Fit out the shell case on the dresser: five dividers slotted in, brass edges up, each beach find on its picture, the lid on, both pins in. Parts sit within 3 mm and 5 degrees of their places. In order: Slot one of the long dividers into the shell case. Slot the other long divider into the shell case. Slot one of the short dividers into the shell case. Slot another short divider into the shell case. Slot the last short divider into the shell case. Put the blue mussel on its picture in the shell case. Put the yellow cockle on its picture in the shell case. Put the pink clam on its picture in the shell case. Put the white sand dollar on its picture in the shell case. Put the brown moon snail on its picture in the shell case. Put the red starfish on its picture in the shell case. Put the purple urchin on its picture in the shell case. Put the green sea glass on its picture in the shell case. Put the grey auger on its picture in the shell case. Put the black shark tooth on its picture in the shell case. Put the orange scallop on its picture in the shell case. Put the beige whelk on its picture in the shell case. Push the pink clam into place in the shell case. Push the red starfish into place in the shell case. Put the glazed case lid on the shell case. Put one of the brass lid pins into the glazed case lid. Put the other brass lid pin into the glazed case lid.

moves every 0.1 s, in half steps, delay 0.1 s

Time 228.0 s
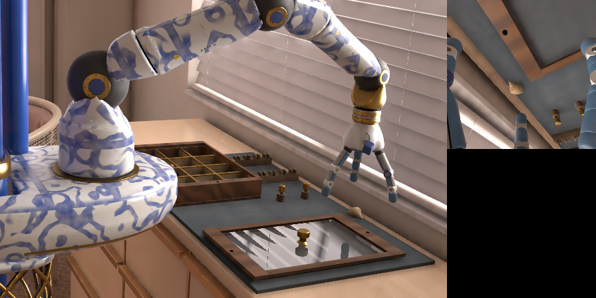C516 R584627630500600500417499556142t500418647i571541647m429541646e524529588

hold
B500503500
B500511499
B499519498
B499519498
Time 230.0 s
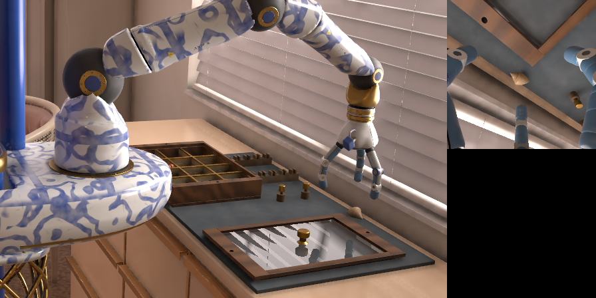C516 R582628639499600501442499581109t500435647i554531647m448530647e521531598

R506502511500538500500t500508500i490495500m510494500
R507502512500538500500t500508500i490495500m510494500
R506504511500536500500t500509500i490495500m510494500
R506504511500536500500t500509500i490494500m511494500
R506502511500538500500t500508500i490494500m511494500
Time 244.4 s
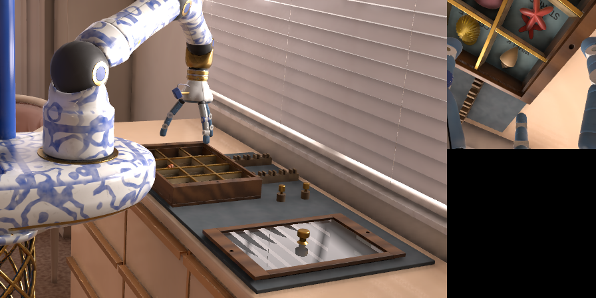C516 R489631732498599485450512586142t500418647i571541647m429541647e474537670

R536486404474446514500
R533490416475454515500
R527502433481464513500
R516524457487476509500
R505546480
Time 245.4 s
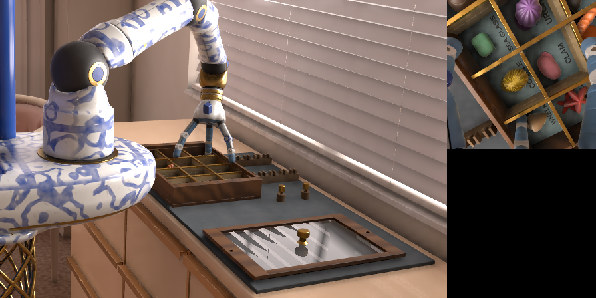C516 R498639709496593463417517552142t500418646i571541647m429541647e483538665

R495498506
hold
R499500502
R498494499
R501484498
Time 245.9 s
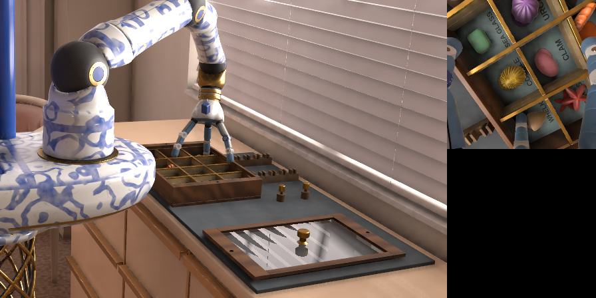C516 R497639710496593463417518552142t500418646i571541647m429541647e482539666

R501470498
R500456500
R499452502
R500460500
R500474500
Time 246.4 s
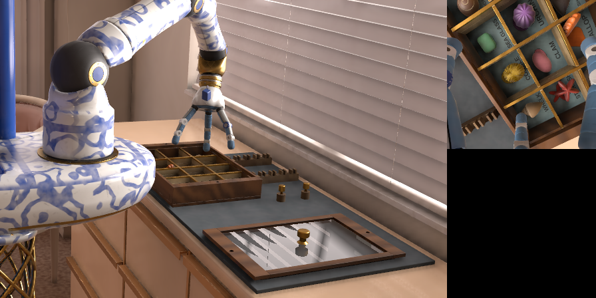C516 R497629710497593464417517552142t500418646i571541647m429541647e481533664

hold
hold
R502500501500498500500
R510500502500488500500
R518500504502474501500
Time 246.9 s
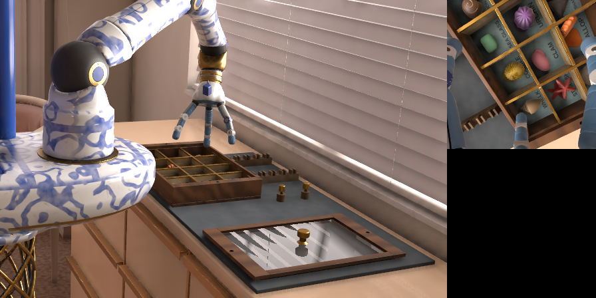C516 R497627710497593463416517551142t500418646i571541647m429541647e481532663

R528500506502456501500
R538500509501444498500
R536508508501446498500
R528518506498456499500
R516536503498474499500
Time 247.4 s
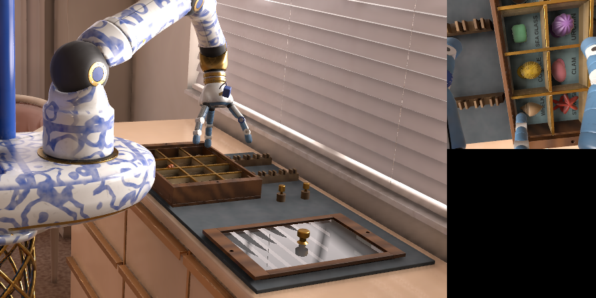C516 R506628712512593466402517511142t500418646i571541647m429541647e481532663

R505550503
R500546500501498498500
R498532499
R496516503
R496504505
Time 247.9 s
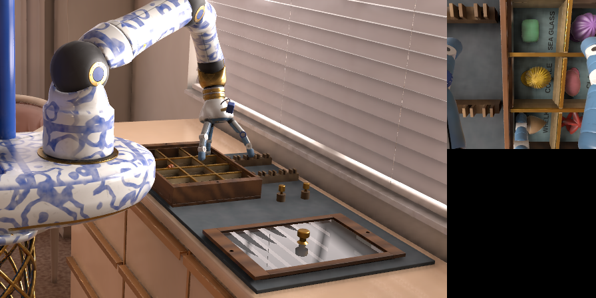C516 R507639713515593467402517503142t500418646i571541647m429541647e482538666

R496500503
R497498501
R500490500
R501478498
R501462498
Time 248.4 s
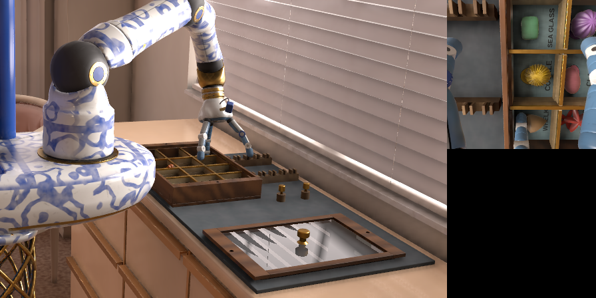C516 R507638713515593467402518504142t500418646i571541647m429541647e482539666

R500452500
R499456502
R500466500
R502480501
hold
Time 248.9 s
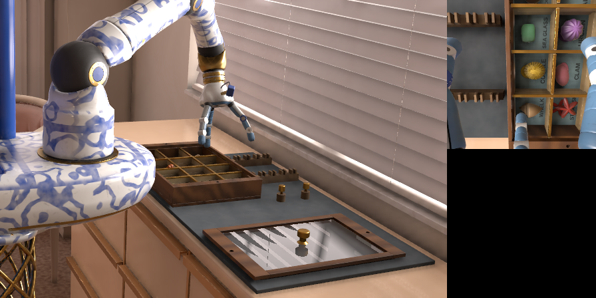C516 R507627713516593467402518504142t500418646i571541647m429541647e481532664

hold
hold
R499500479
R499500455
R501498428
R502498410
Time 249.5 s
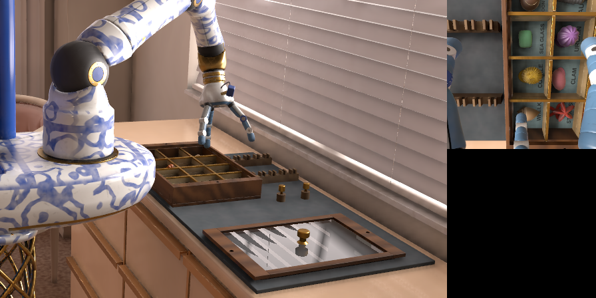C516 R507627709516593467402518503142t500418646i571541647m429541647e481529661

R501502408
R501510419
R501530452e516496481
R500546485e518522504
R500544500
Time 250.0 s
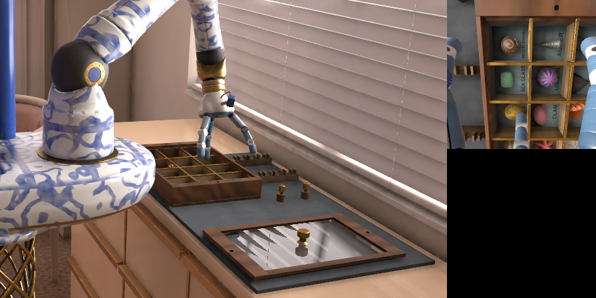C516 R507630688516593467402518503142t500418646i571541647m429541647e484518650

R499530502
R501514503
R504504506
R503500508
R504500506
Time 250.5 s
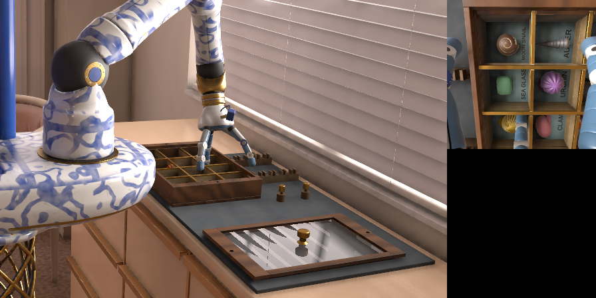C516 R508637689516593467402518503142t500418646i571541647m429541647e486523653

R503500504
R502498501
R498492499
R498482499
R500468500
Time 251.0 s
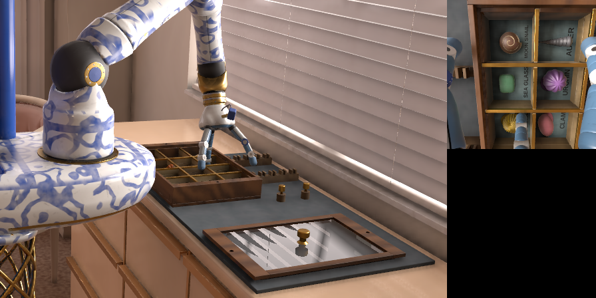C516 R508637690516593467402518503142t500418646i571541647m429541647e486523653

R502456501
R502460501
R500470500
R500484500
hold
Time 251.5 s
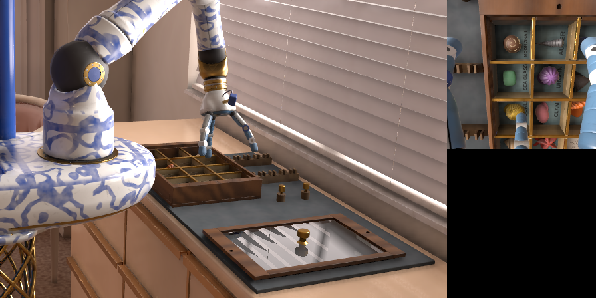C516 R508628690516593467402518503142t500418646i571541647m429541647e484517650

hold
hold
R491498514
R482500529
R476510537
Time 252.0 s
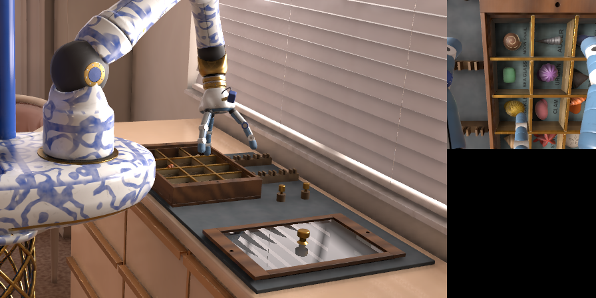C516 R507627692516593467402518503142t500418646i571541647m429541647e483518650

R476522537
R485536524
R495544506
R500536500
R501524498
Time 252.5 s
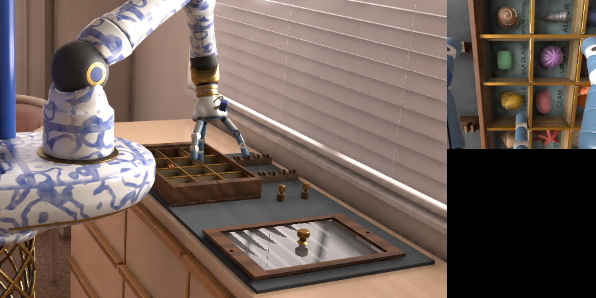C516 R503635698515593466402518503142t500418646i571541647m429541647e483525657

R504514497
R507504494
hold
hold
R500492500
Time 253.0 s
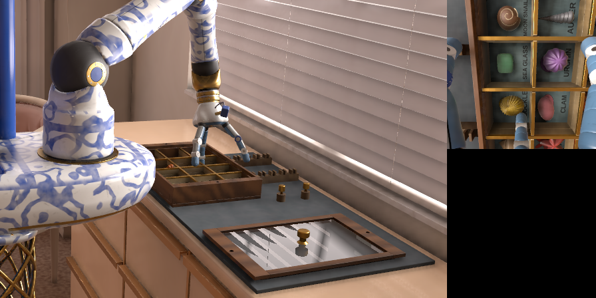C516 R504637697516593467402518503142t500418646i571541647m429541647e484526657

R499480502
R498466499
R501458498
R503462499
R503470499
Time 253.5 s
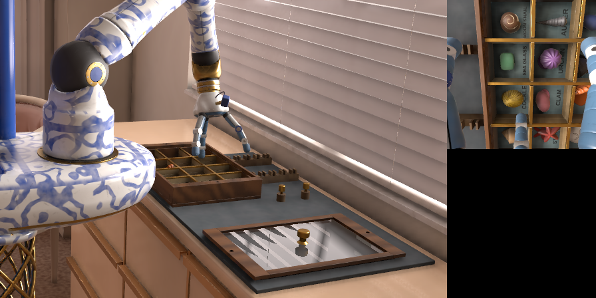C516 R504630697516593467402518503142t500418646i571541647m429541647e483522655

R500482500
hold
hold
hold
R483500485
R464504472
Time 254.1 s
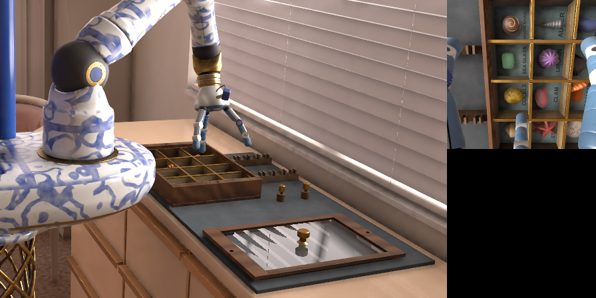C516 R504627697516593467402518503142t500418646i571541647m429541647e482520654

R468524478
R483546490
R494548495
R497534496
R495518496
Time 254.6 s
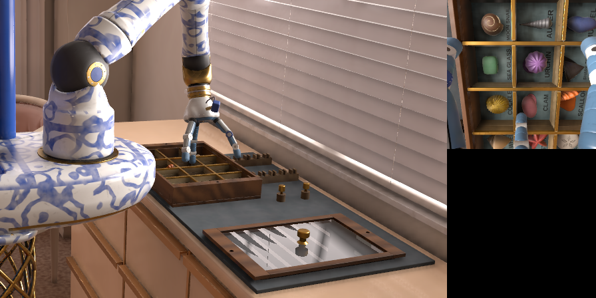C516 R498635693516593467402518503142t500418646i571541647m429541647e481521655

R492506494
R491500491
R491500491
R490500493
R490500493
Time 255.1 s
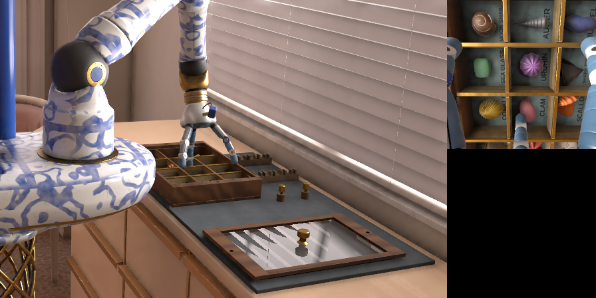C516 R496637691516593467402518504142t500418646i571541647m428541647e481521655

Rm501501500
R499498497
R502490501m502501500
R502482501m501500500
R502468501
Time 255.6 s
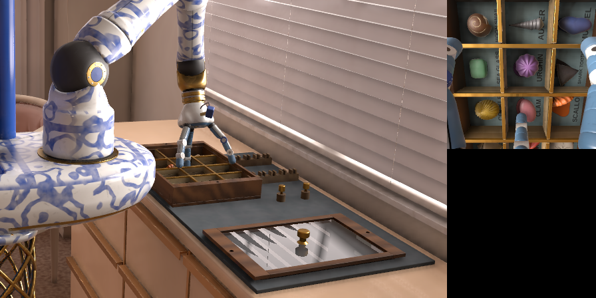C516 R495636691516593467402518503142t500418646i571541647m429541647e480520655

R500460500m499500500
R498462499
R498470499
R501484498
R501496498
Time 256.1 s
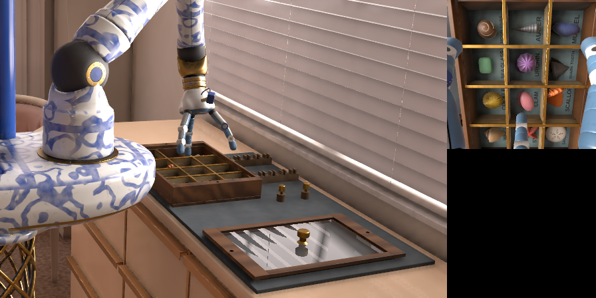C516 R495627691516593467402518503142t500418646i571541647m429541647e478514651

hold
hold
hold
R490500502504514500500
R480498506509530500500
R464498510511550501500
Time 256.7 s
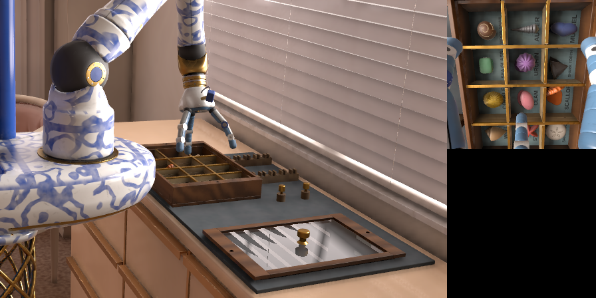C516 R494627691514593467402518508142t500418646i571541647m429541647e478514651

R452498513511566501500
R447500515510576502500
R445500514509580504500
R445500514505582504500
R443498513501582507500
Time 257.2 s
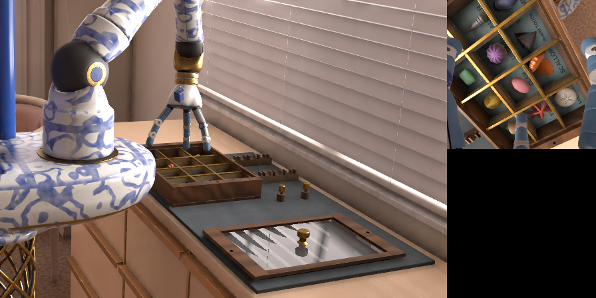C516 R481627694495596473425514565142t500418646i571541647m429541647e476512651

R442498515497582507500
R445500514493580510500
R449504514490572511500
R457512511491560509500
R475532506495536506500
